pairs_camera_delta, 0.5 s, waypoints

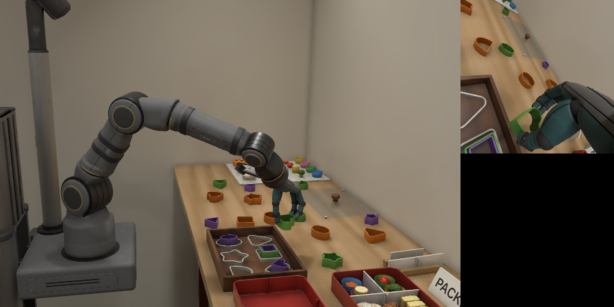R 140 157 1201, -1 97 24, 81 -14 57, 41, tips 13 11 105, 18 65 105, 4 65 105. Base. Camera 547, 1 -97 -24

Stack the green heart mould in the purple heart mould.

position x=-18 y=+19 z=-65 rotation rx=+0.2 ry=-22.9 rz=-5.5 grip=-15 thumb thumb_x=+1 thumb_y=+7 thumb_z=-1 index index_x=+0 index_y=-4 index_z=+0 middle middle_x=+0 middle_y=-3 middle_z=-1
